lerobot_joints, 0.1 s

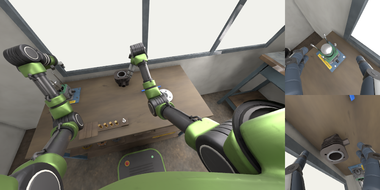R joints -11 42 84 -8 -84 -142, 739 -64 156, 9 31 -95, -93 38 3, 124, tips 0 -71 146, 12 70 147, -12 69 146. L joints 18 42 103 19 -102 108, 695 434 276, 38 49 -79, 65 -74 -14, 124, tips 0 71 145, 12 -70 147, -12 -70 146. Torso joints 515. Base. Camera 106 -15 709, 56 -12 -82, -22 -98 0
{"right_j1.pos": -11.3, "right_j2.pos": 42.0, "right_j3.pos": 83.7, "right_j4.pos": -7.9, "right_j5.pos": -84.3, "right_j6.pos": -141.6, "right_grip.pos": 98, "right_thumb_x.pos": 0.0, "right_thumb_y.pos": -71.1, "right_thumb_z.pos": 145.8, "right_index_x.pos": 11.5, "right_index_y.pos": 70.1, "right_index_z.pos": 146.7, "right_middle_x.pos": -11.5, "right_middle_y.pos": 69.3, "right_middle_z.pos": 146.4, "left_j1.pos": 18.1, "left_j2.pos": 42.3, "left_j3.pos": 103.2, "left_j4.pos": 19.2, "left_j5.pos": -102.0, "left_j6.pos": 108.5, "left_grip.pos": 98, "left_thumb_x.pos": 0.0, "left_thumb_y.pos": 71.1, "left_thumb_z.pos": 145.4, "left_index_x.pos": 11.5, "left_index_y.pos": -69.8, "left_index_z.pos": 146.5, "left_middle_x.pos": -11.5, "left_middle_y.pos": -70.2, "left_middle_z.pos": 146.5, "t1.pos": 514.6, "forward.pos": 0.0, "left.pos": 0.0, "turn_left.pos": 0.0}

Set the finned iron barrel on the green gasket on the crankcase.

{"right_j1.pos": -16.7, "right_j2.pos": 48.4, "right_j3.pos": 72.5, "right_j4.pos": -11.0, "right_j5.pos": -81.5, "right_j6.pos": -154.1, "right_grip.pos": 98, "right_thumb_x.pos": 0.0, "right_thumb_y.pos": -71.0, "right_thumb_z.pos": 145.8, "right_index_x.pos": 11.5, "right_index_y.pos": 69.8, "right_index_z.pos": 146.2, "right_middle_x.pos": -11.5, "right_middle_y.pos": 69.7, "right_middle_z.pos": 146.3, "left_j1.pos": 16.1, "left_j2.pos": 38.2, "left_j3.pos": 107.3, "left_j4.pos": 19.7, "left_j5.pos": -101.8, "left_j6.pos": 91.2, "left_grip.pos": 98, "left_thumb_x.pos": 0.0, "left_thumb_y.pos": 71.0, "left_thumb_z.pos": 145.4, "left_index_x.pos": 11.5, "left_index_y.pos": -69.5, "left_index_z.pos": 146.5, "left_middle_x.pos": -11.5, "left_middle_y.pos": -69.5, "left_middle_z.pos": 146.5, "t1.pos": 514.5, "forward.pos": 0.0, "left.pos": -0.2, "turn_left.pos": 0.0}
